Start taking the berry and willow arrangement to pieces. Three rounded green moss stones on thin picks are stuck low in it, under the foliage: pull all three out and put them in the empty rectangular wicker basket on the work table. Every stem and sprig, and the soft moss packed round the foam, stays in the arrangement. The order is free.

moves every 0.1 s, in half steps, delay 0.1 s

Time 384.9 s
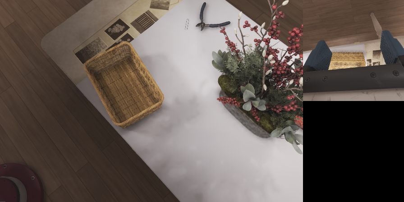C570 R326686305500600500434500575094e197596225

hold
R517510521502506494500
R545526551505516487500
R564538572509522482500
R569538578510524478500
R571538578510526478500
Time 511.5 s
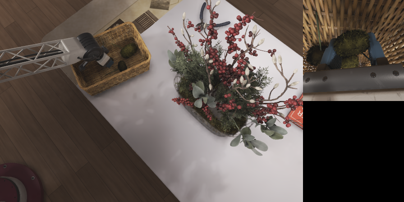C570 R427773400518596519428500570049e305657306

hold
hold
hold
hold
hold
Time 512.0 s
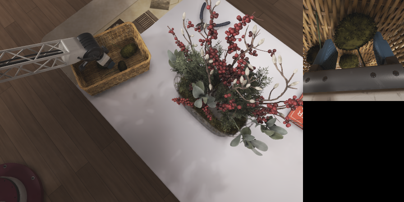C570 R427773400518596519428500570068e305657306

R500470500
R500438500
R499412498
R497408497
R499400498
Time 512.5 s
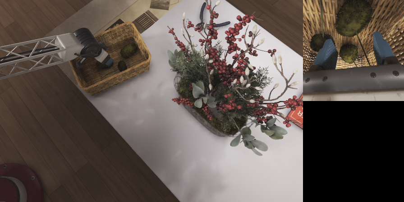C570 R427757399519596519428500570068e301651303

R499398496
R508410486503502497500
R520426472506504491500
R537448452512508487500
R554468435518510480500
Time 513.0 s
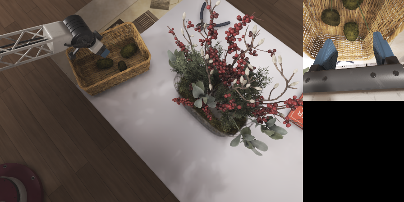C570 R429737395523595521430501571068e297642296

R563484423521512476500
R566486420521514474500
R567490418521514474500
R569488419524514473500
R570492421522514473500
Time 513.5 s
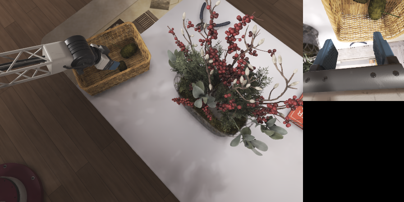C570 R446732375545582534439501579068e297636282

R570500427522512473500
R577512435520510472500
R579520444517510473500
R568520460514508477500
R554518468511506482500
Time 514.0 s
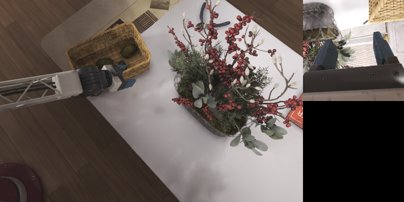C570 R465734358567562541447500585068e304640276

R547516477508506484500
R545518477508506486500
R548520475508506484500
R548520473508504484500
R548522475508504484500e499620481
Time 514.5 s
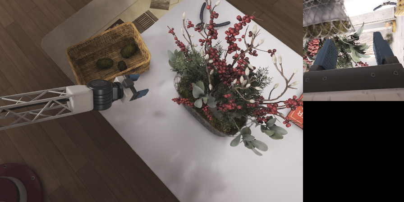C570 R480740350577547542452501588068e307659272

R550520474511506482500e501628482
R553520472511506480500e501642482
R556522469511506480500
R558520474511504480500
R559524480511504480500e517670490
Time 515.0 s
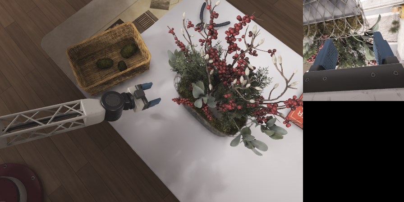C570 R492744343585532541456500590068e308694268

R553522487509504482500e519646497
R538516497508502486500e520596501
R527508507505500489500e519554505
R524506510504500491500e521530507
R526510511504500491500e524524510
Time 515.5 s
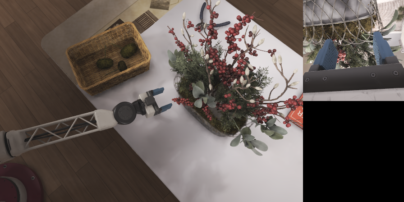C570 R503749341589519541458500591068e314715268

R536514513505500489500e532532512
R539514516505500489500e537534516
R526512511e524522510
R509500504e509510504
R502498501501500498500e500502500
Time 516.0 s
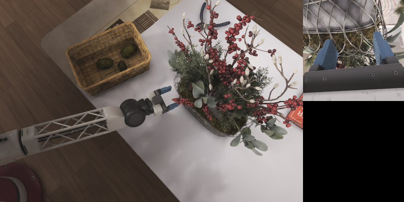C570 R511752344590512541458500591068e320721271

Re499500502
hold
R500500500500500500522
R503500503
R509500504e509496504
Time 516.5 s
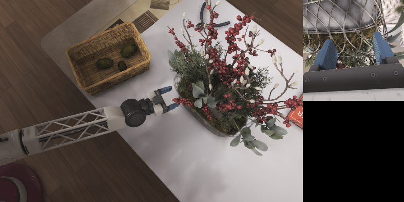C570 R511752344590511541458500591068e321721271

R513500507e514490508
R514500508e516490508
R517502506e517496506
R517500505e517500506
R520500503e519502505
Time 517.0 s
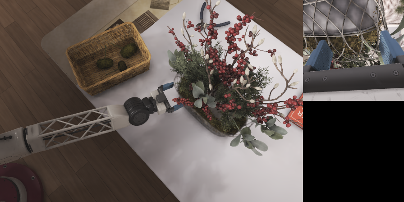C570 R515751346590511541458500591090e325719272

R522502502e521502506
R531500500e530498506
R537502499e535494507
R540500498e538494506
R542502496e540496506
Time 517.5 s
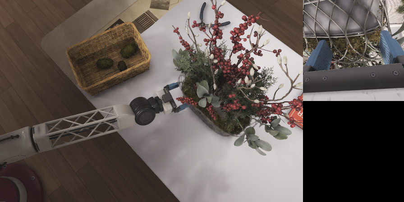C570 R522752346590511541458500591091e332720274

R544500497e540500506
R545500495e538508506
R543498495
R545500495
R534500496
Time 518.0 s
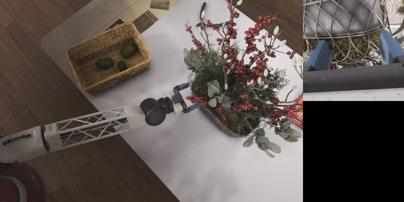C570 R534752345590511542458500591091e342721275

hold
hold
hold
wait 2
R516498494
R534498490500498500500
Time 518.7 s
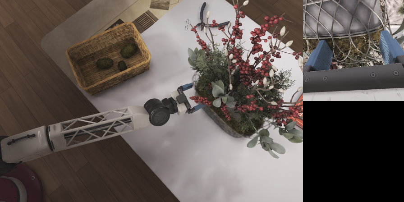C570 R536752344590511542458500591091e344721275

R542498488
R539498492500498500500
R539500492502496501500
R540500488
R538500489500496500500
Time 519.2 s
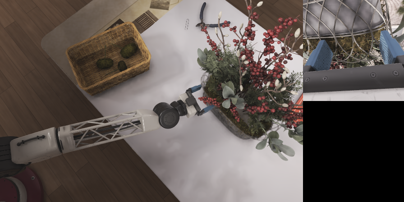C570 R546752342589511545455500589091e354722274

R536500489
R534500490500498500500
R527500492
R524498494502498501500
R524498496
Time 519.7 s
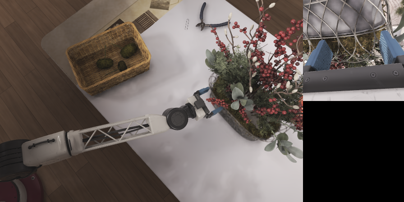C570 R554752339588511547453500588091e360732273

R522500495
R516500496
hold
R504500499
hold
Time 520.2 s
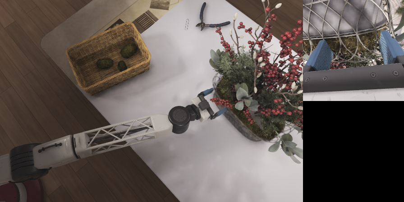C570 R557751338587511547452500588091e363748273

hold
R500500500
hold
hold
R494500498500500500460
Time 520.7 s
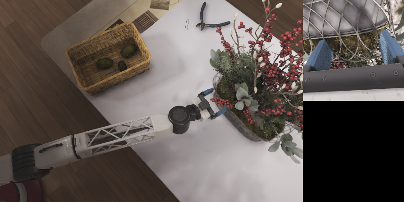C570 R557752338587511547452500588090e363748273

R489498495
R484492492
R482500491
R482498489e487426495
R482496489
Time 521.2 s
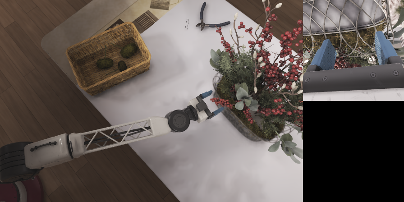C570 R553751336587511547452500588053e360728271

R482498491
R474492489499500502500
R454490480497498503500
R434478477494496507500
R424476480493492511500
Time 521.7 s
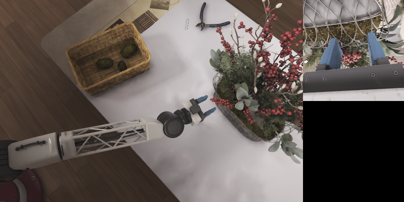C570 R544748332587513548451501587051e354704269

R422474488490490514500
R416472491487488519500
R406468494484486523500
R401464493483482525500
R396464494483482525500
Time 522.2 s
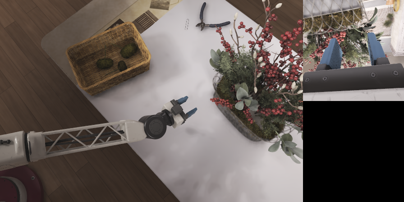C570 R518739330575534556440501580051e339673264

R395464500481480524500
R394470510480478522500
R398478519477476519500
R401484530475474516500
R405488539475472516500
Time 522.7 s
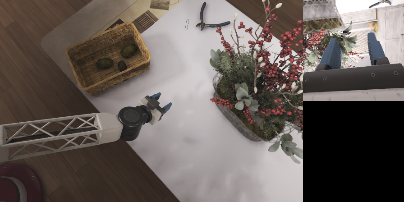C570 R494733333558554560426504568051e323652263

R406488544476472514500
R406490544474472514500
R406490542474470514500
R405488541474470514500
R405488541474470512500
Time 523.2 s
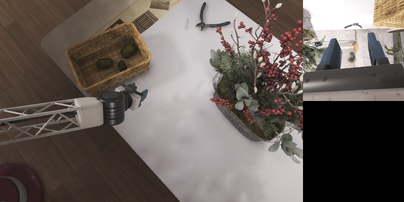C570 R466729345533574558410507543051e312641266

R407488540474472512500
R406490542474472514500
R407486540474472514500
R405488539474470512500
R407490538475470510500
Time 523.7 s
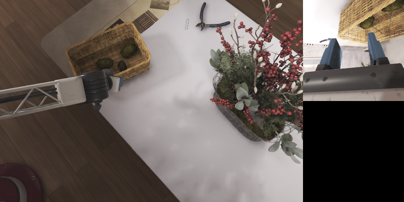C570 R444726355513587547402504520051e301634271

R409492540475472508500
R414500538474472504500
R416506538476470498500
R418516537477470492500
R421516535478470490500
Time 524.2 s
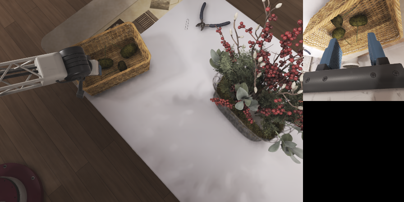C570 R421727365503595530400505493051e290628278

R421518535478468488500
R423522536478468488500
R425520534480470489500
R429524533482472489500
R443532527484478492500
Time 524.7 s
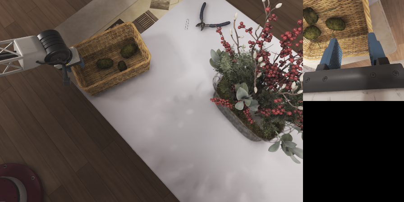C570 R401732374507599513407512464051e279624283

R461546521487484495500
R482562514
R497568510499496498500
R503550505
R501522502500500500500
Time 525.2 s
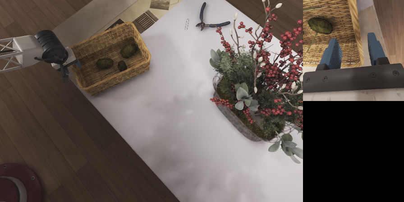C570 R396747377510599508411512456051e280627289

hold
hold
R500512500
R500522500
R499528502
R499526502
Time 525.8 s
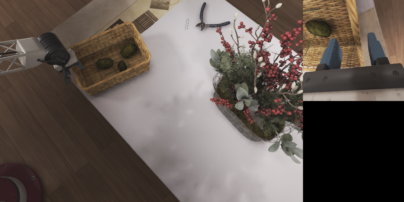C570 R396750377509599508411512456051e282628289

R499528502
R500526500
R500518500
hold
hold
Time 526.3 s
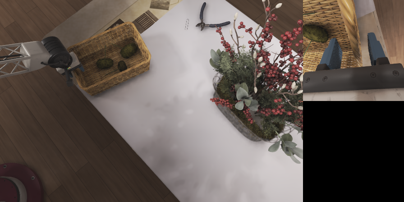C570 R396756378509599508411512456051e283630291

hold
R500500500500500500460
R500500500500500500460
R500500500500500500460
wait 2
R500500500500500500465
hold
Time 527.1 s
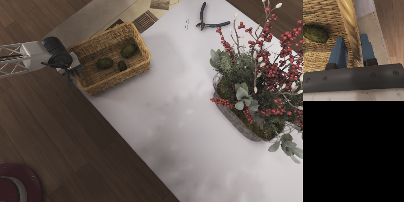C570 R396756378509599508411512456011e283630291

hold
hold
hold
hold
hold
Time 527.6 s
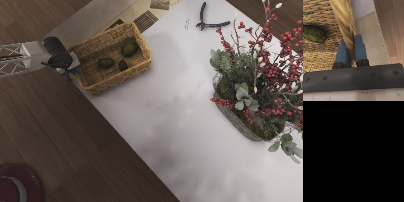C570 R396756378509599508411512456009e283630291

hold
hold
hold
hold
R512498485
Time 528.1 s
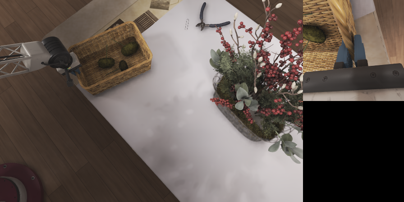C570 R396756378509599508411512456008e283630291

R527498468
R539498454500500500500
R542498449500500500500
R546498444501500498500
R550498441501498498500
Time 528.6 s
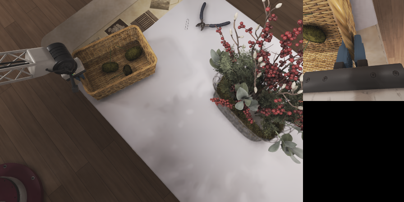C570 R404756368509599508412511454008e287630286

R556498436
R559498431500498500500
R562498427500498500500
R563498423501498498500
R566498422501500498500
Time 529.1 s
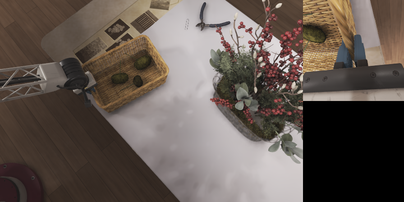C570 R421756348508599508414512450008e295633278

R565498424500498500500
R565498424
R565500424501498498500
R565500424501498498500
R565498424501498498500
